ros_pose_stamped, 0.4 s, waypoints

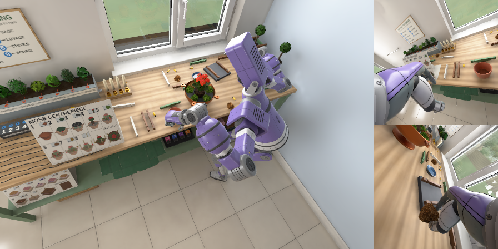R 200 -515 899, 13 -28 -95, 95 32 4, 17, tips 15 25 124, 15 68 125, 6 45 64, -10 43 56. L 421 370 1133, 0 1 -100, -99 15 0, 33, tips 15 -14 124, 15 -80 125, 7 -44 74, -10 -40 66. Base. Camera 255 850 1947, 11 -53 -84, -93 -35 9
right_pose: {position: {x: 0.2000, y: -0.5150, z: 0.8991}, orientation: {x: 0.580, y: 0.800, z: -0.077, w: 0.137}}
right_gripper: {position: 0.0167}
right_thumb: {thumb_x: 0.0150, thumb_y: 0.0248, thumb_z: 0.1239}
right_index: {index_x: 0.0154, index_y: 0.0683, index_z: 0.1250}
right_middle: {middle_x: 0.0065, middle_y: 0.0448, middle_z: 0.0637}
right_ring: {ring_x: -0.0100, ring_y: 0.0430, ring_z: 0.0564}
left_pose: {position: {x: 0.4212, y: 0.3705, z: 1.1328}, orientation: {x: -0.652, y: 0.758, z: 0.003, w: 0.002}}
left_gripper: {position: 0.0330}
left_thumb: {thumb_x: 0.0148, thumb_y: -0.0138, thumb_z: 0.1242}
left_index: {index_x: 0.0147, index_y: -0.0798, index_z: 0.1254}
left_middle: {middle_x: 0.0066, middle_y: -0.0437, middle_z: 0.0744}
left_ring: {ring_x: -0.0099, ring_y: -0.0404, ring_z: 0.0659}
base: {forward: 0.0000, left: 0.0000, turn_left: 0.000}

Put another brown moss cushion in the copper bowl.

right_pose: {position: {x: 0.2216, y: -0.4792, z: 0.9092}, orientation: {x: 0.449, y: 0.874, z: -0.056, w: 0.176}}
right_gripper: {position: 0.0007}
right_thumb: {thumb_x: 0.0157, thumb_y: 0.0321, thumb_z: 0.1228}
right_index: {index_x: 0.0165, index_y: 0.0604, index_z: 0.1232}
right_middle: {middle_x: 0.0064, middle_y: 0.0449, middle_z: 0.0640}
right_ring: {ring_x: -0.0100, ring_y: 0.0430, ring_z: 0.0562}
left_gripper: {position: 0.0331}
left_index: {index_x: 0.0147, index_y: -0.0799, index_z: 0.1254}
left_middle: {middle_x: 0.0066, middle_y: -0.0437, middle_z: 0.0737}
left_ring: {ring_x: -0.0099, ring_y: -0.0402, ring_z: 0.0654}
